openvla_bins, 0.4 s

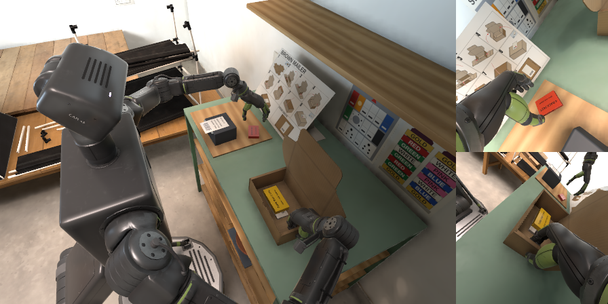R 223 265 817, 2 68 74, -40 -67 62, 6, tips 16 38 123, 23 59 125, 7 58 123, -10 43 55, -22 42 51. L 121 -153 1135, 2 68 74, -100 -4 6, 72, tips 15 -3 125, 21 -90 126, 4 -90 125, -13 -91 121, -28 -92 108. Base. Camera 1611, -1 -68 -74

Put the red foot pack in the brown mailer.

128 128 128 128 128 128 0 128 128 128 128 128 128 128 128 128 128 128 128 128 128 128 128 128 129 127 128 128 208 128 132 128 128 124 128 128 125 128 128 137 127 128 131 129 128 128 128
